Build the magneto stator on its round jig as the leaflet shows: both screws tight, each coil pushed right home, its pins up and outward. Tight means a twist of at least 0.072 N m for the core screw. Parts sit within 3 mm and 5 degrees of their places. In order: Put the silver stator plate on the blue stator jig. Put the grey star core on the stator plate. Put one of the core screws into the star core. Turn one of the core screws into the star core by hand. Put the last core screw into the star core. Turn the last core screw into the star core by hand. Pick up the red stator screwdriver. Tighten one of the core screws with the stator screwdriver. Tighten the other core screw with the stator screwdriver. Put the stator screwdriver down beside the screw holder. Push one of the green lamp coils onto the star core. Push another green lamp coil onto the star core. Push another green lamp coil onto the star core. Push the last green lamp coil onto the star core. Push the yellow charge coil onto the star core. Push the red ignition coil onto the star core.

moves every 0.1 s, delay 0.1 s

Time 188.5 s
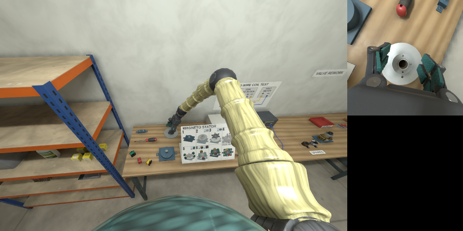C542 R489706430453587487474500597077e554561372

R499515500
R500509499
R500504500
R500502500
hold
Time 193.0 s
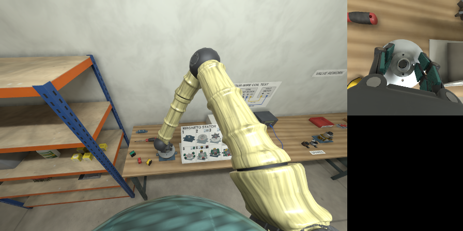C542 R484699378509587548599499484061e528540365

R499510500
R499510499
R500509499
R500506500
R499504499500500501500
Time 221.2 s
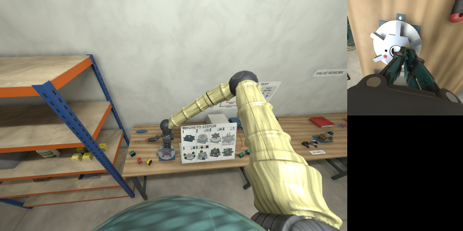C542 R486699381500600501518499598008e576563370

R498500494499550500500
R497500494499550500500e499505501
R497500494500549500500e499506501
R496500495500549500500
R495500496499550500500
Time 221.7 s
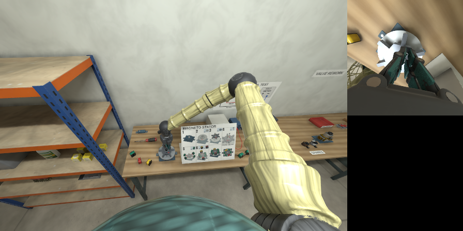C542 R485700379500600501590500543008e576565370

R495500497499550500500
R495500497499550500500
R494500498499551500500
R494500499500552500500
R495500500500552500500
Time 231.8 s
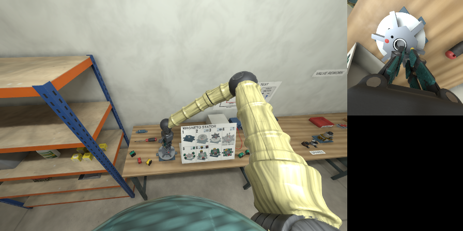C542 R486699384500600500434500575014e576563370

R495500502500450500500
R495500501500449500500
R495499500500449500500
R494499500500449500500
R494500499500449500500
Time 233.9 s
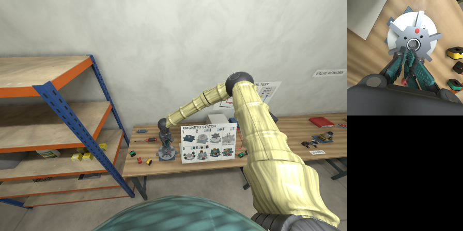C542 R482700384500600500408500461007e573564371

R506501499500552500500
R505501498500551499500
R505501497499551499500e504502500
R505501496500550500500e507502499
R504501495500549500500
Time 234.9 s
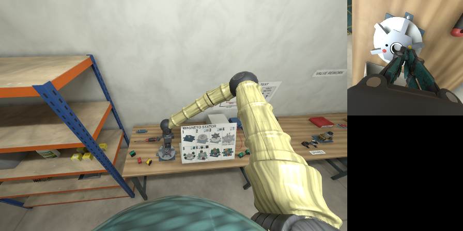C542 R486700382499600500492499600007e577564370

R499501494500550499500e499505501
R498501494500549500500e502504500
R497501495499549500500e501503500
R496501495499549500500e498505501
R496501496500549500500
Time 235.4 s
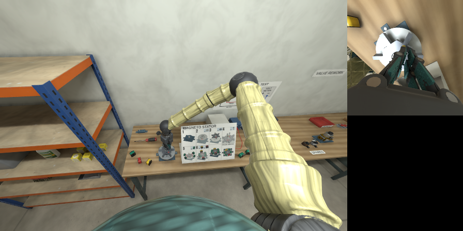C542 R485699380500600500575500566007e577564370

R495501497500550500500
R495501498499551500500
R495501499499552500500
R495501500500552500500
R495501501500552500500
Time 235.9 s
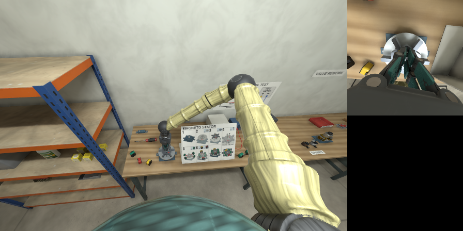C542 R483700379500600500597500477007e576567371

R495501502500552500500
R496501502500547500500e502506500
R497501501500534500500
R498501500500520500510
R499501499500509500508
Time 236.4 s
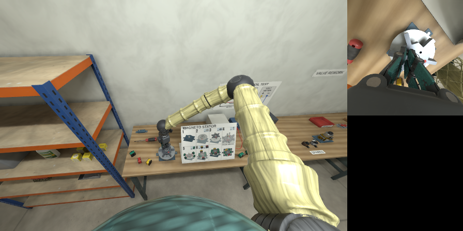C542 R481699380500600500547500412007e575568371

hold
R499501500500500500497
hold
hold
R500500500500493500500
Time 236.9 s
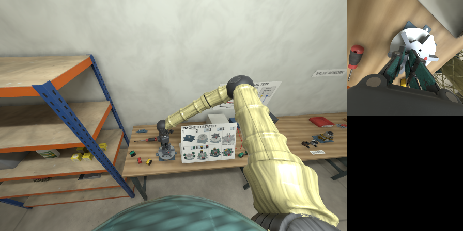C542 R481699380500600500539500408013e575568371

R501499498500474500500
R502498497500457500500
R503498497500450500503
R505499496500448500500
R505500497500448500500
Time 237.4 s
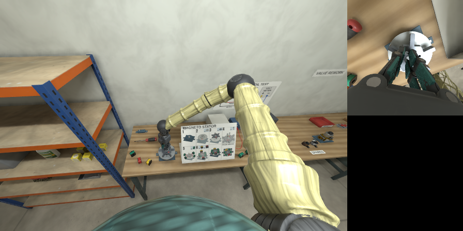C542 R482699379500600500581500442015e575566371

R505500499499449500500
R505499500499450500500
R505499501500451500500e505498499
R504500502500451500500e503500500
R504500503500451500500e501500500
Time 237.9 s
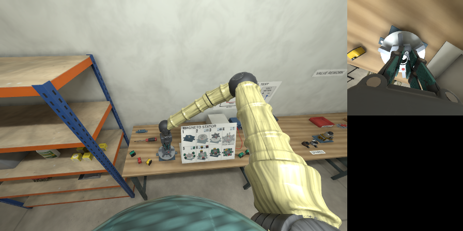C542 R485699379500600500594500533016e577565370

R503500504500450500500
R503500503500450500500
R502499504500451500500
R501500505500451500500
R500500505500451500500
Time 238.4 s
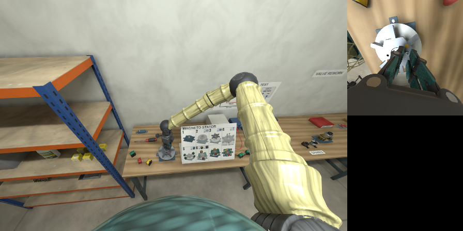C542 R486700381500600500529500596016e577564370

R499500504500451500500e500503500
R498500504500451500500
R498500504499451500500
R496499504500451500500
R495500503500451500500
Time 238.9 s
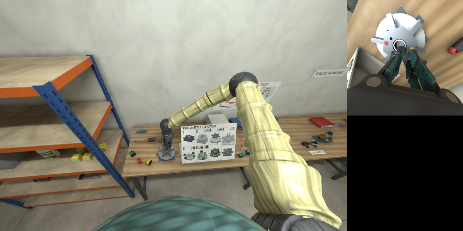C542 R486700383500600500441500581016e576564370

R495499502500450500500
R495499502500449500500
R495500501500449500500
R495500499500449500500
R495500498500449500500
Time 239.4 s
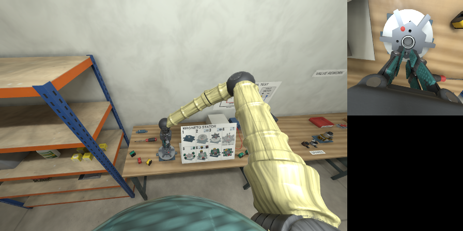C542 R483700385500600500400500499016e574564371

R495500498500449500500e497504501
R496500497500453500500e498505501
R497501498500467500500
R499501498500481500500
R500501499500491500500
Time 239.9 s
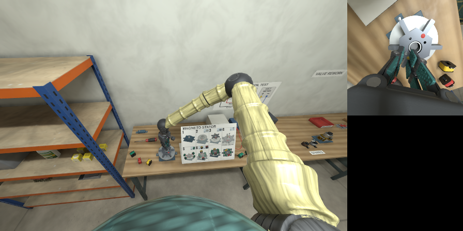C542 R481700384500600500435500424016e572566371

R500500500
hold
hold
R500501500500501500484
R500501500500504500500
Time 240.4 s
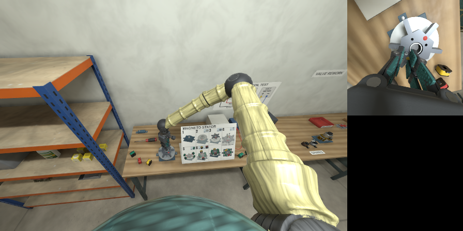C542 R481701383500600500441500419015e572566371

R502501501500521500500
R503501502500541500500
R504501502500550500500
R505501502500551500500
R505501501500552500500
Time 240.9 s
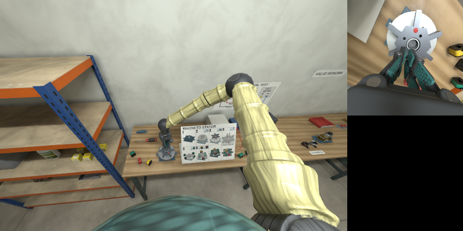C542 R482701384500600500405500467007e573566371

R506501500500551499500
R505501499500551499500
R505501498500551500500
R505501497500552500500
R504501496500551499500
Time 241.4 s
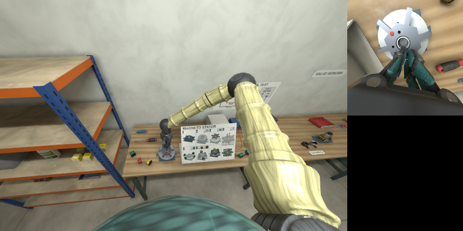C542 R485701384499600500420499559007e576565371

R504501495500549499500e505501499
R503501495500549499500
R502500494499549500500
R501500494499549500500
R500500494500549499500
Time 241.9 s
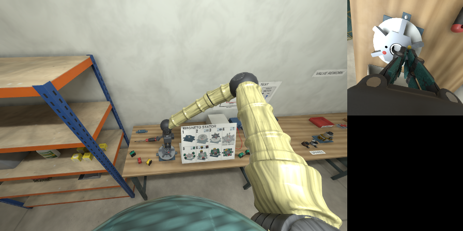C542 R486700382499600500500500600007e577565370

R499500494500549499500
R498500494500550500500
R497501495500550500500e503505500
R496501495499549500500
R496501496499549500500
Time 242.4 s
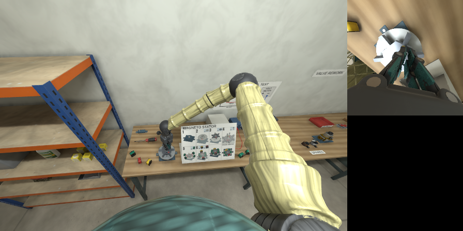C542 R485700380500600501580500559007e577565370

R495501497500549500500
R495501498500551500500
R495501499500552500500
R495501500500552500500
R495501501500551500500e500507501
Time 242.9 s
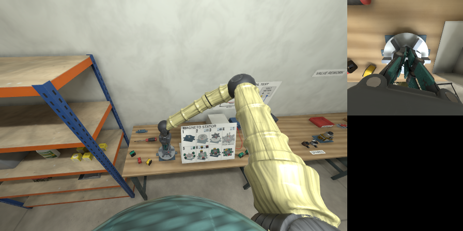C542 R483700379500600500595500469007e576566371

R495501502500551500500e500507501
R496501502500548500500e499505501
R497501501500536500500e501504500
R498501500500521500510
R499501499500510500507
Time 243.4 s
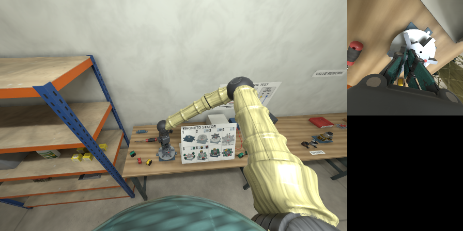C542 R481700381500600500544500410007e576569371

R499501499
hold
R499501500500494500500
R501499498500476500500
R502498496500458500500
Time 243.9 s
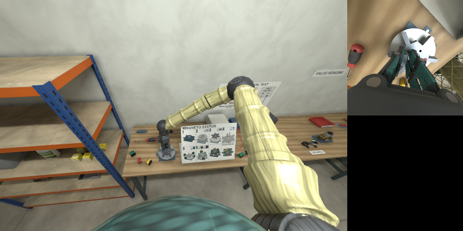C542 R481700380500600500546500411015e576569371

R503498496500450500500
R504498497500449500500
R504499498500449500500
R505500499500449500500e504498499
R505500500499449500500e505498499
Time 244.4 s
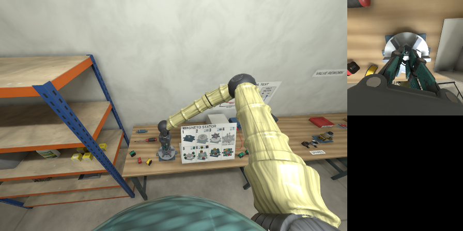C542 R483699379500600500599500484014e576566371

R505500501499450500500e504497499
R504500502500450500500e501498500
R503500502500450500500e500499500
R503500503500451500500
R503500503500451500500
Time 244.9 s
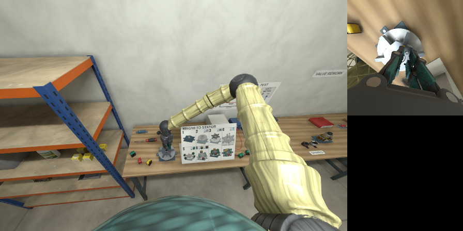C542 R485700380500600500570500571014e578566370

R503499505500451500500
R502500505500451500500
R500500504500452500500
R499499504500452500500
R498499505500451500500e500502500
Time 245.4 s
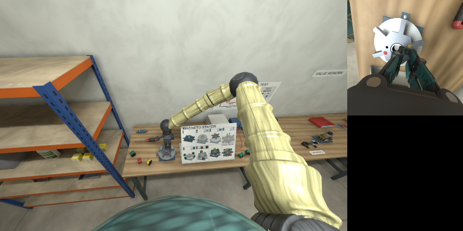C542 R486700382500600500486500599014e577564370

R497500505500451500500
R497500504500450500500
R496499503500450500500
R495500502500450500500
R495500501500449500500
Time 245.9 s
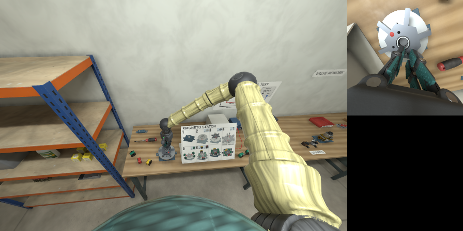C542 R485699384500600500412500548014e576564370

R495500500500449500500
R494500500500449500500
R494500499500449500500
R495499498500449500500e497504501
R496500497500454500500
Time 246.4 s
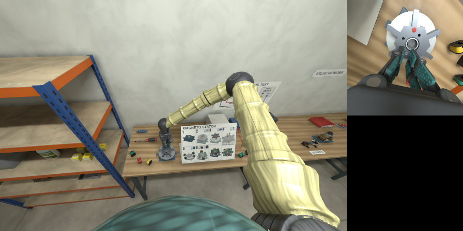C542 R482699384500600500411500455014e573564371

R498501498500468500500
R499502499500482500500
hold
R500500499500498500500
hold
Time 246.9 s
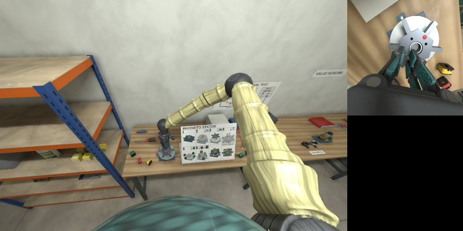C542 R481700384500600500437500422014e573566371

hold
R500501500500501500485
R500501500500504500500
R502501501500522500500
R503501502500541500500
R504501502500550500500
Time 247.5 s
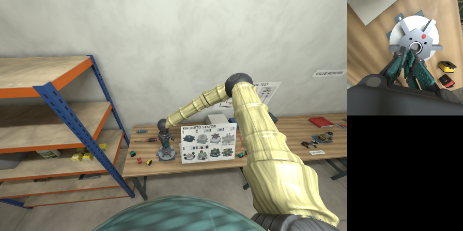C542 R481700384500600500427500432007e573566371

R505501501500552500500
R506501500500552500500
R506501499500552499500
R506501498500551499500
R505501497500551499500e506501499
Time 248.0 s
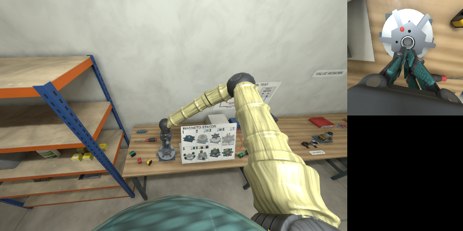C542 R484700385500600500402500520007e575565371

R505501497500550500500
R504501496500549500500
R504501495500549499500
R503501495499550499500
R502501494499550499500
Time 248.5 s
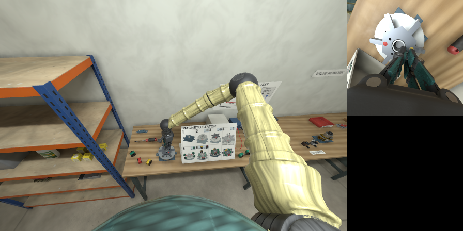C542 R486700383499600501459499591007e577565370

R501501494500549500500
R500501494500550500500
R499501494499550499500e503504500
R498501494499550499500e503505500
R497501494499549500500
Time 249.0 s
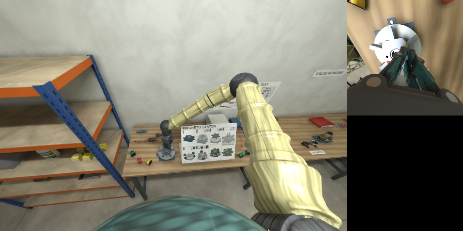C542 R486700380500600500550500587007e578565370

R497501495500549500500
R496501496500550500500
R495501497499551500500
R495501498499551500500
R495501499500551500500e500507501
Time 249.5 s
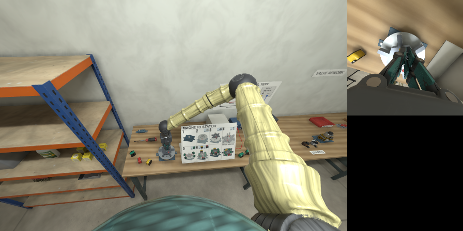C542 R484700379500600500599500511007e577566370

R495501500500552500500
R495501500500552500500
R496501501500553500500
R496501502500550500500
R497501501500537500500
